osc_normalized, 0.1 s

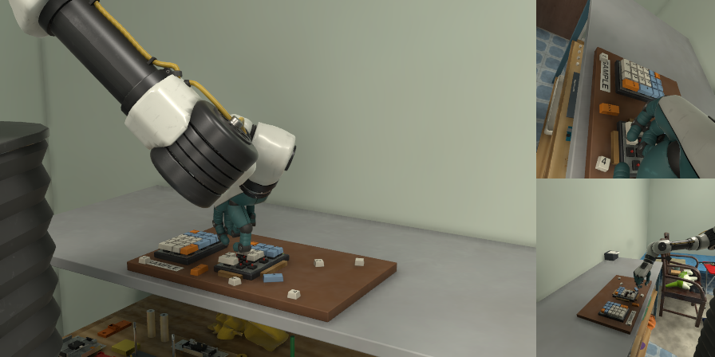R 355 -346 84, 0 0 -100, 71 71 0, 14, tips 17 26 106, 17 68 107, 7 43 74, -10 40 66, -22 39 59. Base. Camera -771 -684 485, 95 23 -22, 23 -97 -1

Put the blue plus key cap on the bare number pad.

[0.020, -0.033, -0.020, 0.000, 0.000, -0.055, 0.70, 0.000, 0.000, 0.000, 0.000, 0.000, 0.000, 0.000, 0.000, 0.000, 0.000, 0.000, 0.000, 0.000, 0.000, 0.000, 0.000, 0.000, 0.000]
